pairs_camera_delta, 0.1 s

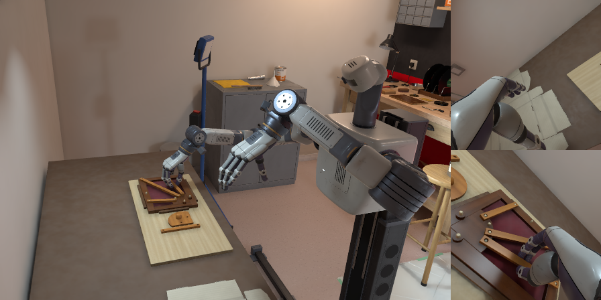R -215 140 1633, -5 92 38, -88 15 -46, 11, tips 15 32 125, 24 58 125, 7 58 125, -10 41 63, -21 39 57. L 49 77 1021, -4 92 38, 94 -9 33, 96, tips 15 12 123, 21 -106 124, 4 -106 125, -13 -107 122, -28 -104 102. Base. Camera 1651, 4 -92 -38

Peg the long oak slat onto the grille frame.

R: position x=+0 y=+1 z=+0 grip=-11 thumb thumb_x=+0 thumb_y=+4 thumb_z=-1 index index_x=+0 index_y=-1 index_z=+0 middle middle_x=+0 middle_y=-1 middle_z=+0 ring ring_x=+0 ring_y=+0 ring_z=+0 little little_x=+0 little_y=+0 little_z=-1 | L: position x=+0 y=+0 z=+0 | base forward=+0 left=+0 turn_left=+0.0
